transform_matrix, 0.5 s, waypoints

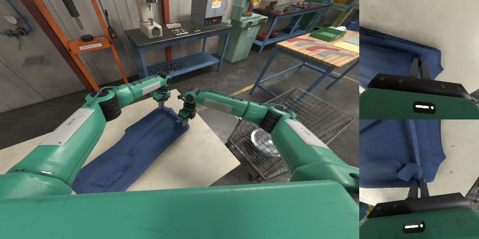R 567 -57 867, -17 18 -97, 65 -71 -25, 7. L 727 97 861, -17 18 -97, 66 -71 -25, 7. Base. Head -3 52. Camera 131 -5 1470, 62 -3 -79, -5 -100 0
right matrix: 0.738 0.653 -0.170 0.567 0.675 -0.715 0.182 -0.057 -0.003 -0.249 -0.969 0.867; gripper: 0.007
left matrix: 0.733 0.658 -0.173 0.727 0.681 -0.711 0.177 0.097 -0.006 -0.248 -0.969 0.861; gripper: 0.007
base: 0.000 0.000 0.000
head: -0.050 0.900

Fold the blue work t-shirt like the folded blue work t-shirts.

right matrix: 0.739 0.660 -0.133 0.572 0.674 -0.724 0.150 -0.047 0.002 -0.201 -0.980 0.857
left matrix: 0.733 0.666 -0.138 0.731 0.680 -0.719 0.145 0.108 -0.002 -0.200 -0.980 0.855; gripper: 0.005
head: -0.052 0.899
